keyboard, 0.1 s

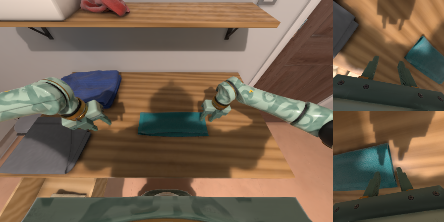R 204 521 323, -16 99 0, 99 16 1, 40. L -259 423 234, 12 98 16, 91 -17 39, 48. Base. Head 0 54. Camera 1327, 0 81 58, 100 0 0

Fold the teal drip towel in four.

R> f9
